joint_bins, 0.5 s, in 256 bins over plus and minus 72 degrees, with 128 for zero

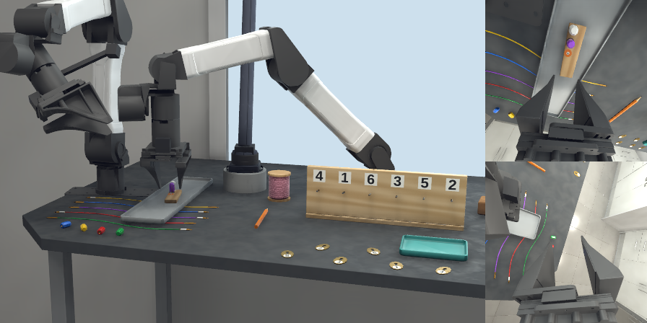R joints -14 -7 107 69 49 53, 333 -224 201, 29 61 -74, 80 27 53, 52. L joints 72 46 56 77 89 75, 158 -144 48, -1 0 -100, -5 100 0, 40. Camera 1566 139 398, -97 -9 -21, -9 100 0

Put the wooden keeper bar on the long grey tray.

128 128 128 128 128 128 177 128 131 103 147 128 128 136
